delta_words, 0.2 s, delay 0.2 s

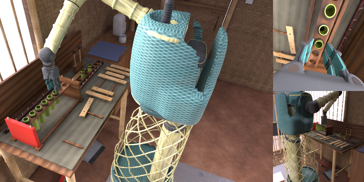R -433 873 1027, 2 100 2, -94 1 33, 42. Base. Camera 1084, 6 64 77, 99 -10 0

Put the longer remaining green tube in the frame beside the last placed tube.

R right 18 up 34 away 67 tipaway 0 open 5 B500500500
